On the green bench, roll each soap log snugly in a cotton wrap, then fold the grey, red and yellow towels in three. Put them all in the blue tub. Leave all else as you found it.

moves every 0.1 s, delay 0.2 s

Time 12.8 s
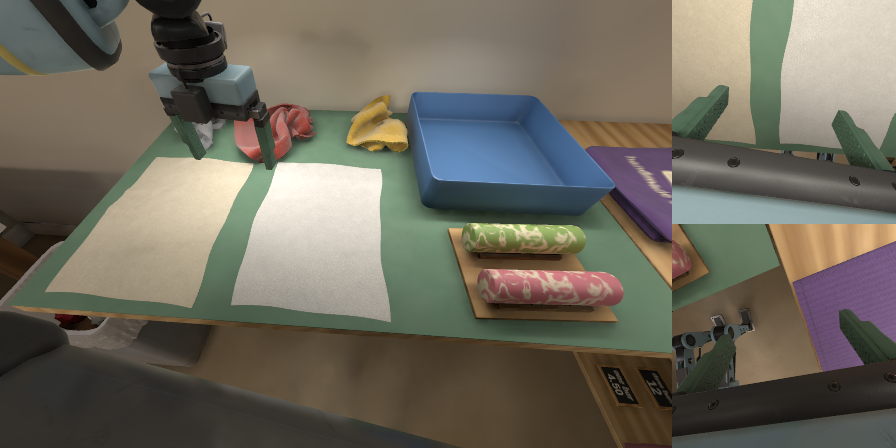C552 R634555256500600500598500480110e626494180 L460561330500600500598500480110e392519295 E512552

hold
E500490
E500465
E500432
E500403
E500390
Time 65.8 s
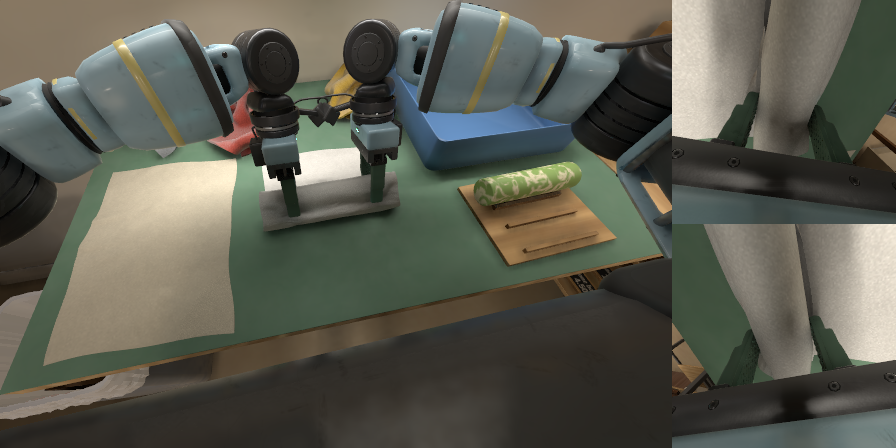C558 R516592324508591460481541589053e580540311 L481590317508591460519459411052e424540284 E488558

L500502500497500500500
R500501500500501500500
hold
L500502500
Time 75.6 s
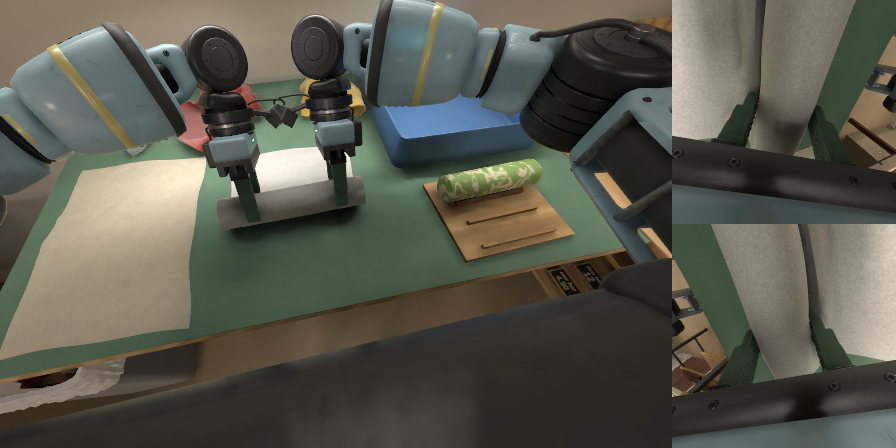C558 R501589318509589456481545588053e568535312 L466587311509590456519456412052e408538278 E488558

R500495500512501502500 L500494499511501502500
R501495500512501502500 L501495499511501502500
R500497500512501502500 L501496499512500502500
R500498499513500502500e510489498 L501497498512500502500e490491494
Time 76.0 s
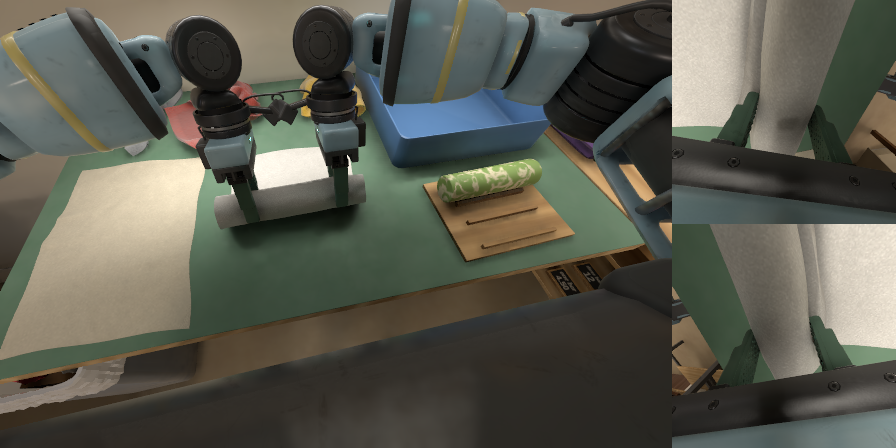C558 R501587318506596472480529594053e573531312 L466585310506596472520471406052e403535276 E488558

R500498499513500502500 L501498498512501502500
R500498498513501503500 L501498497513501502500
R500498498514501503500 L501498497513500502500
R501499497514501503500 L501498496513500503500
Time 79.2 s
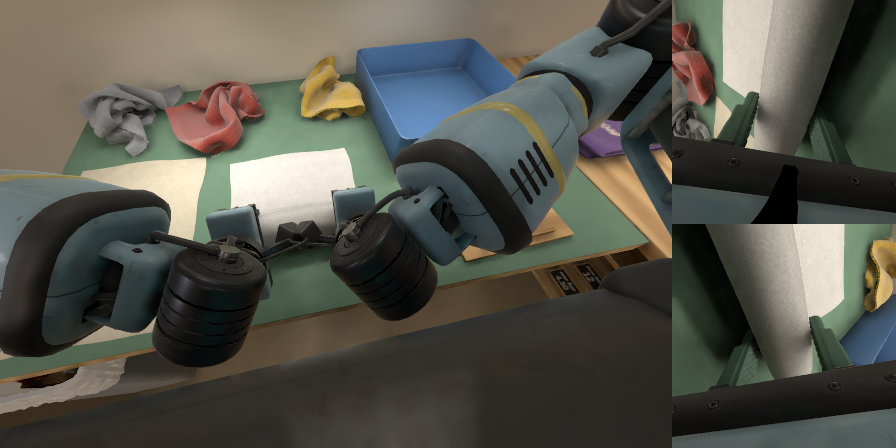C558 R503589308486570570486428568053e571525311 L468588301485569570515572432052e403530275 E488558

hold
R500500501498500500500 L500500500498500500500
R500500502496500499500 L500500501496500499500
R500500502495501499500 L500501502494500499500
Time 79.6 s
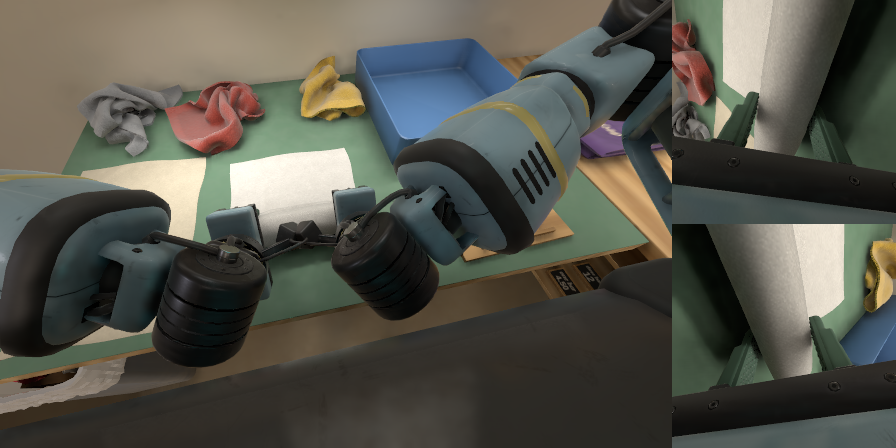C558 R503589308485570570485428568053e572525311 L468588301485570570515572432052e402530275 E488558

R499501502493501499500 L499502502492501499500
R499501503491500499500 L499501503491501498500
R499501503490500499500 L500501503490500498500
R500501503490500498500 L500502502489500498500
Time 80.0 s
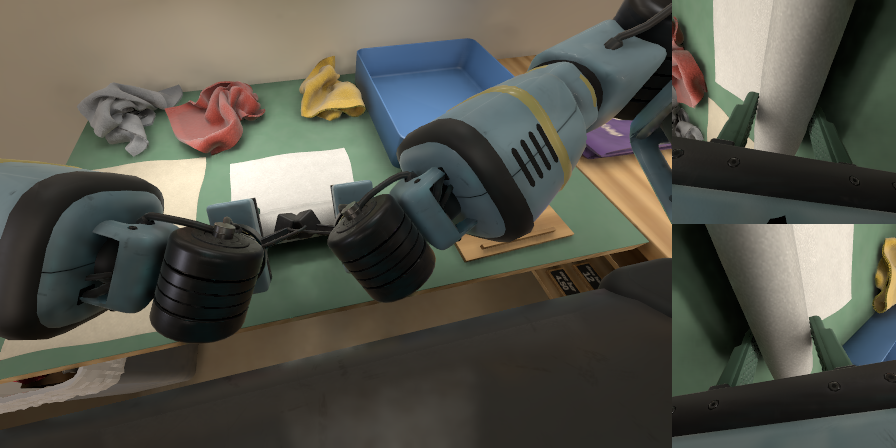C558 R503590309487577563484436575053e575525311 L467588302487577563516564425052e399530273 E488558

R500501503489500498500e508496498 L500502502489500498500e496499497
R499501503488501498500 L499501502488501498500
R499500503487501498500 L499501502487501497500
R499501503485501498500 L499501502485500497500
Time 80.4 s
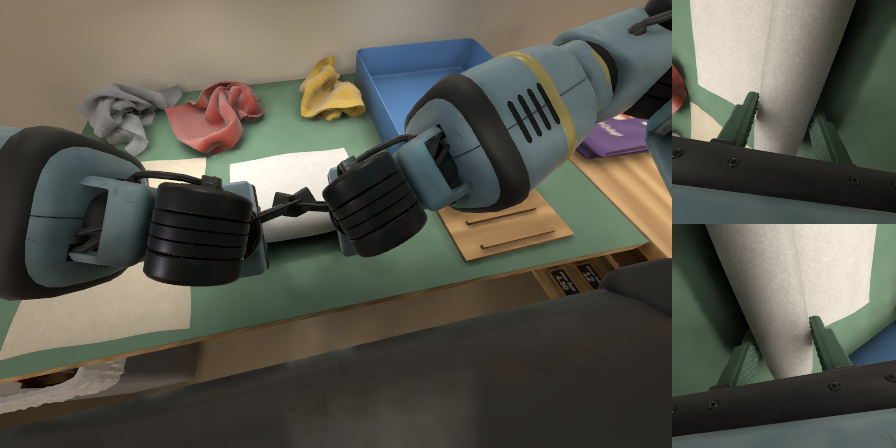C558 R503591311490586549482450584053e578524310 L467589303489586549518551416052e397529272 E488558

R500501503485500497500 L499502502485500497500e500498499
R500501503485500497500 L500501502485501497500
R500500502484501497500 L499501502484501497500
R500500502484501497500e500503501 L499500502484501497500
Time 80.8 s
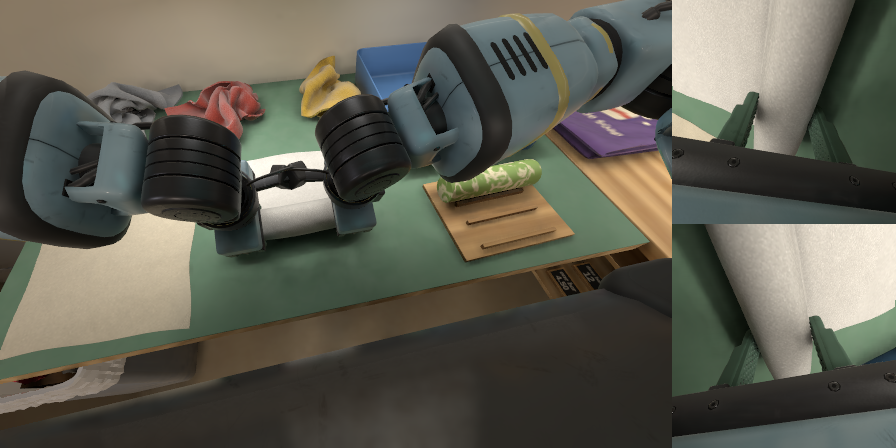C558 R502591312494595529480470593053e580525310 L467589304494595529520530407052e396529271 E488558

R499500503484501497500 L500500502484500497500
R499500503485501497500 L500501501485500497500
R500500502485500497500 L499500502485501497500
R499500502485500497500 L499500502485501497500
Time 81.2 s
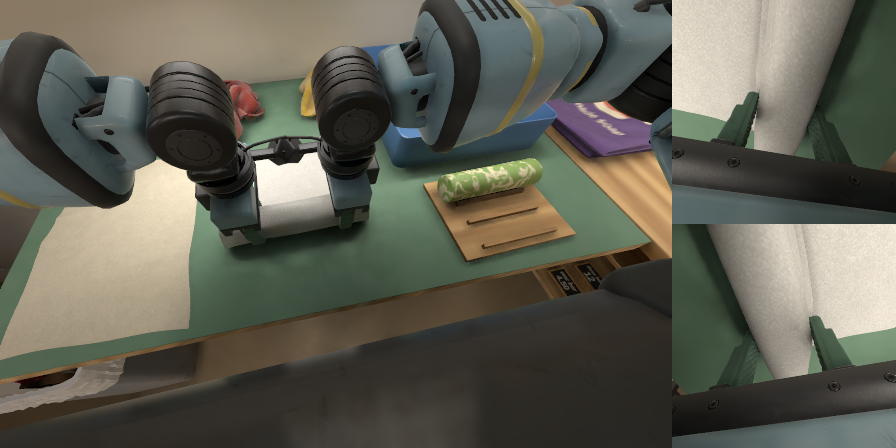C558 R502591313499600505479495598053e579527310 L467589305499600505521505402052e397531272 E488558

R500500503485501497500 L499500502485500497500
R500501503486501497500e490507502 L500500502486500497500
R500500502486501497500 L500500502486501498500
R499500502486501497500 L499500501485501498500
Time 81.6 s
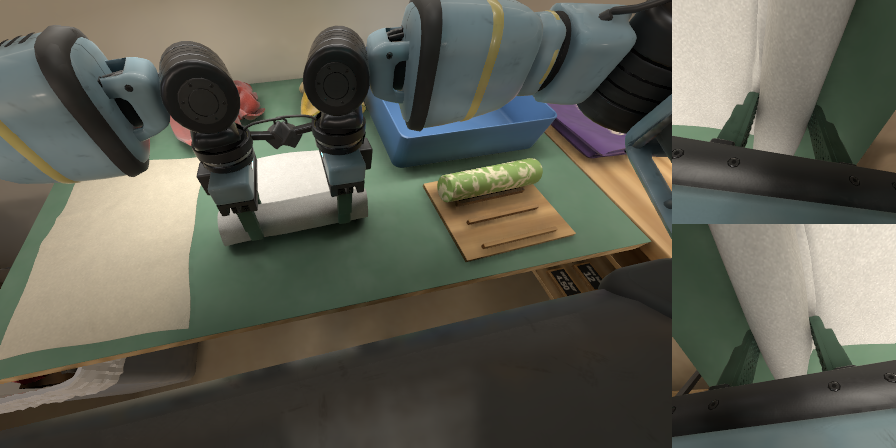C558 R502591314504598482480518596053e575530311 L467589306505598482521482404052e400535274 E488558

R499500503485500497500 L499499502485500497500
R499500503486500497500 L499499502486500497500e512505506
R500500502488501497500 L499500502488501498500
R500499502490501498500 L500499501490501498500
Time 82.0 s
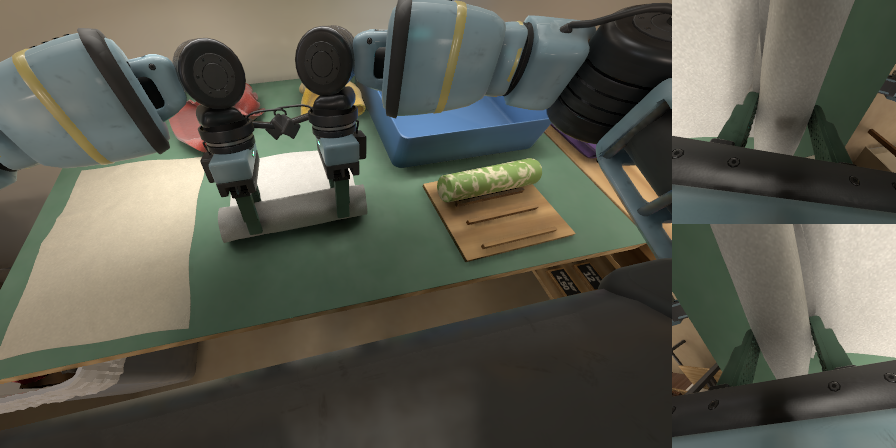C558 R501591315508592461481540590053e570535312 L466589307509592461519460410052e405538277 E488558

R500499502492500498500e490502500 L500499500492500498500
R500500501496500499500 L499499500495500499500
R500500500 L500500500
hold
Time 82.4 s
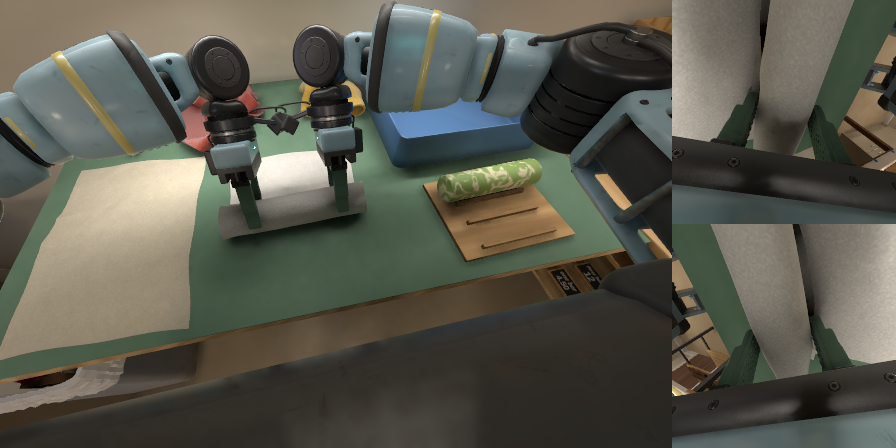C558 R501591315511585448482553583053e566537312 L466589308512585448518447417052e409540279 E488558

hold
hold
R500501500 L499500500
R500502500500500500508 L499502500500500500508
R500502501
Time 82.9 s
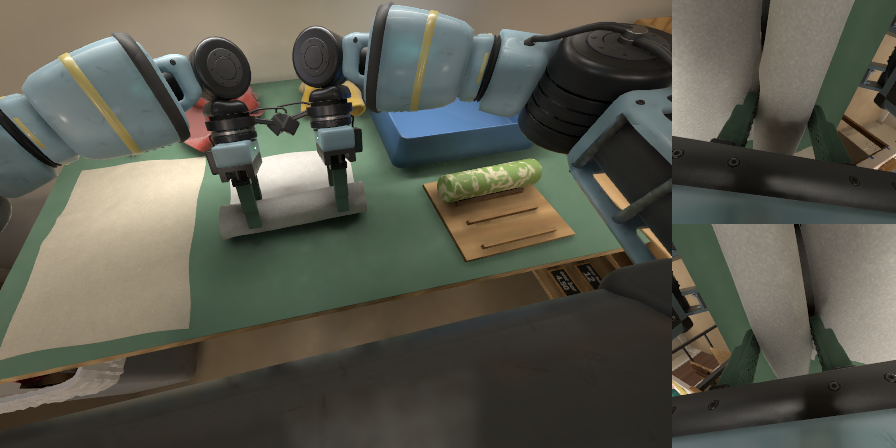C558 R501591315511585448482553583053e566537312 L466589308511585448517447417052e409540279 E488558

hold
hold
hold
hold
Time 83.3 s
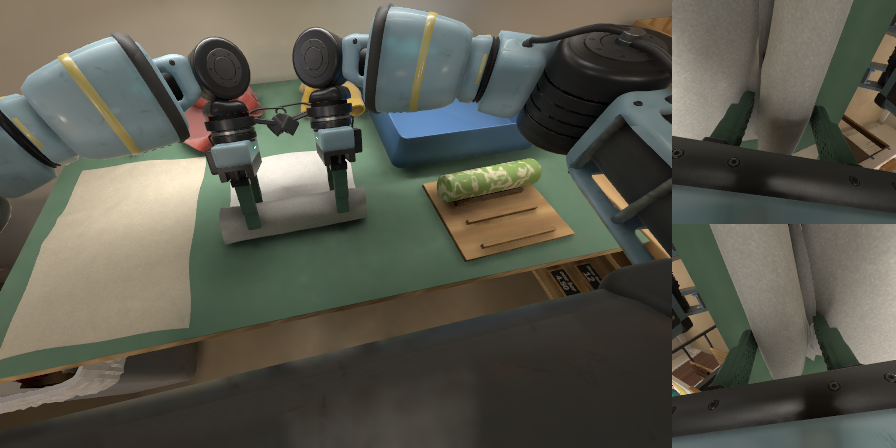C558 R501591316511585448482553583060e566537313 L466589308511585448517447417060e409540279 E488558

R500501501
hold
R500500501501500500506 L500501501500500501507
R499498502502500500500 L499499502502500501500
R499496504504500501507 L499497504505500501509
R499493504507500501500 L499494504507500501500
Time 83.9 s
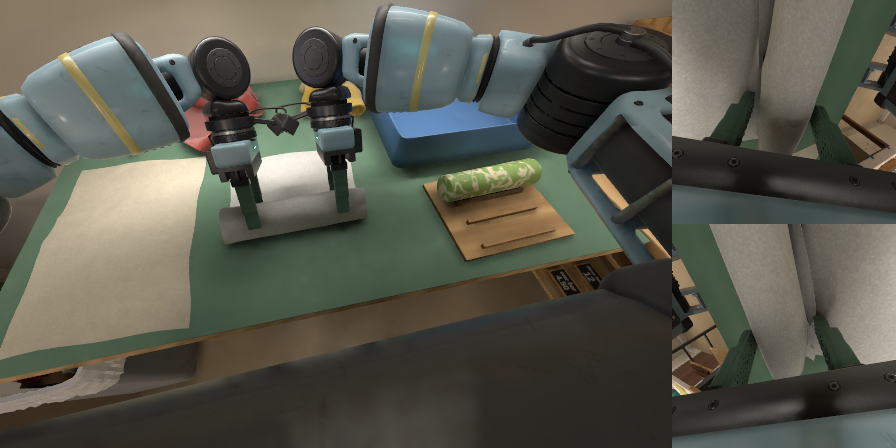C558 R501591316511585449482552583066e566536313 L466589308511585448517447417067e409540279 E488558

R500492503510500502500 L499492504510500502500
R499491502513500503500 L499491503513500503500
R500491502514500503500 L500491502514500503500
R500492501514500503500 L500492501514500503500e488485493
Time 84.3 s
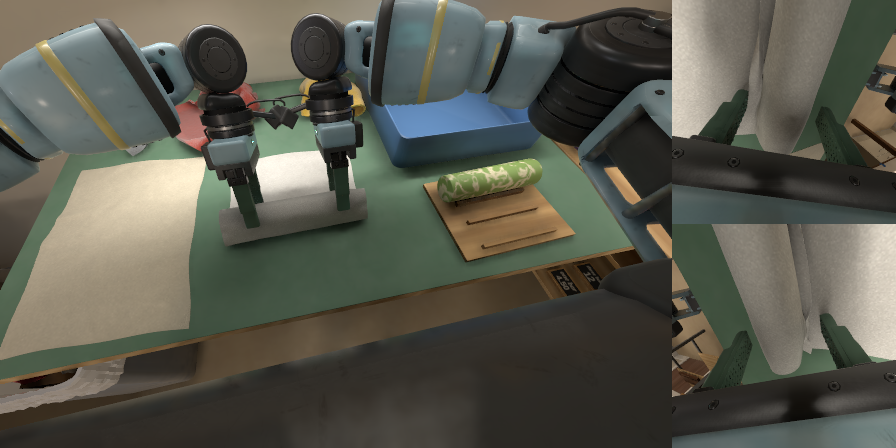C558 R501588317509591459481542589073e569532312 L466586310509591459519459411072e406536277 E488558

R500492500514500503500e512484497 L500492501514500503500e489484493
R500492499514500503500 L500491499514500503500
R500491498514500503500 L500491498514500502500
R500492497513500503500 L501492498514500502500
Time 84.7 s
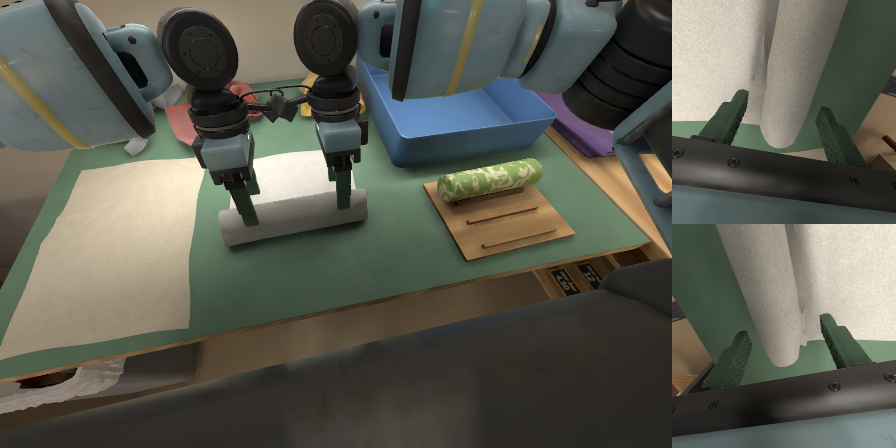C558 R501585317504598480479520596073e575526311 L466583310504598480520480404072e401530275 E488558

R501492497513500503500 L501492498513500503500
R501495498508500501500 L501495498
L500499499502500500500
R499501501500500500500
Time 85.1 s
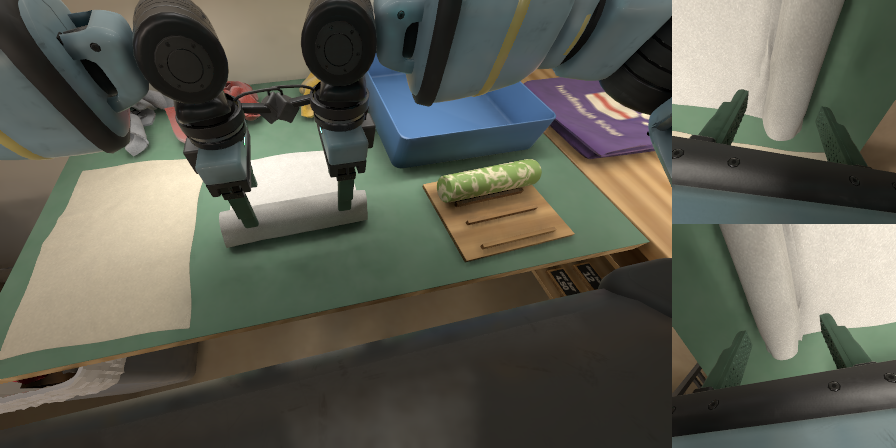C558 R501581316500600500479500598073e578522310 L466580309500600500520500402072e399526273 E488558

hold
R500500500500500500497 L500499500500500500497
R501499500
R500499500500500500497 L500499500500500500497
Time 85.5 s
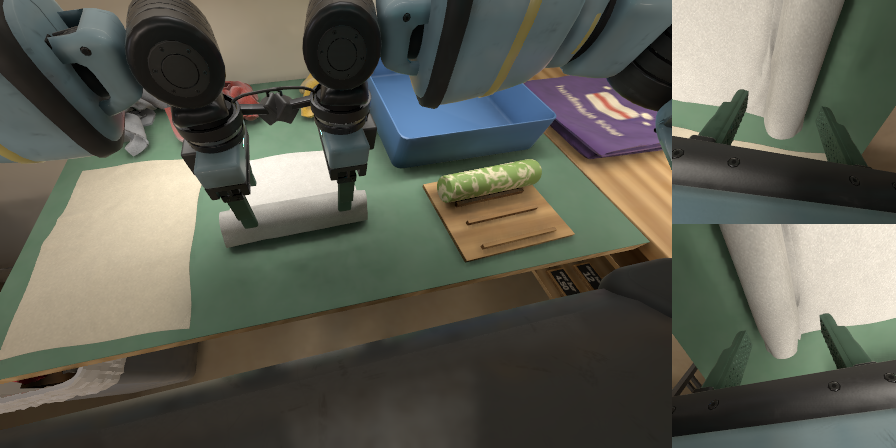C558 R501581316500600500479500598072e578522310 L466580309500600500520500402071e398527272 E488558

R500499499 L500499499
R500499498500500500497 L501499498500500500497
R501499498 L501499497
R501499497500500500497 L501499497500500500497
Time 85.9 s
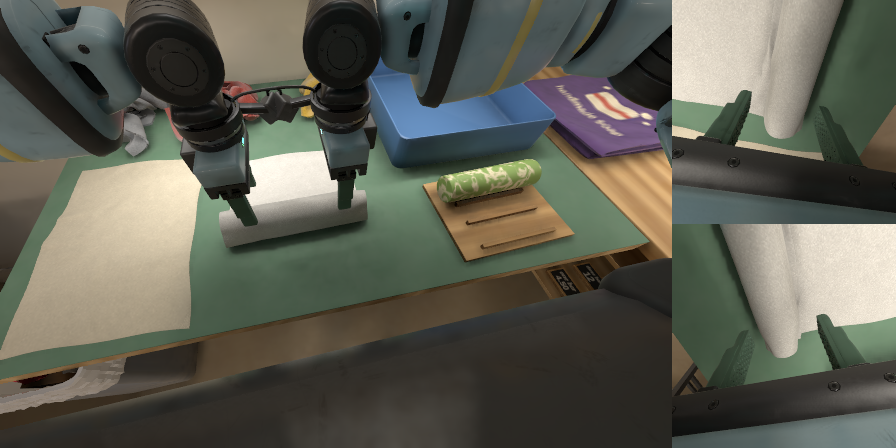C558 R501581316500600500479500598064e578522310 L466579309500600500520500402063e398526272 E488558

R501499496 L500500497
R501499495500500500497 L501500496500500500497
R501500494 L501500494
R502501493500500500497 L502500492500500500497
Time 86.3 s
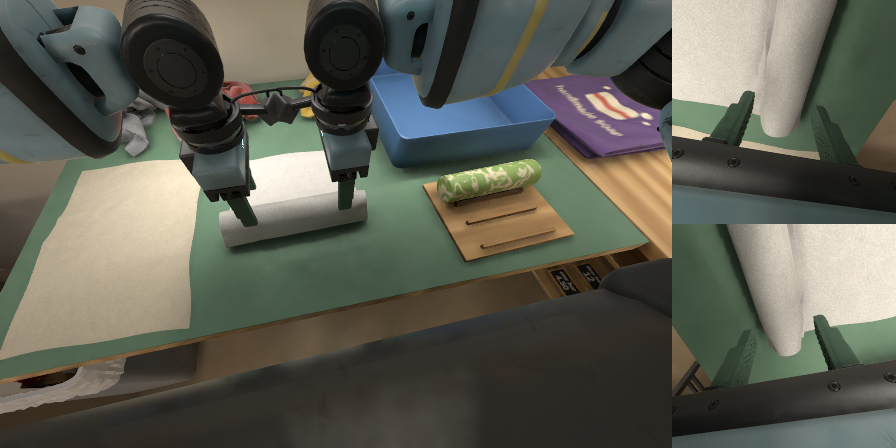C558 R502581315500600500479500598058e579522310 L466579307500600500521500402057e398526272 E488558

R502503491 L502502490
R502504490500500500497 L502504490500500500497
R501506494e500499500 L501507494e499499500
R500507498500500500497 L500507498499500500497
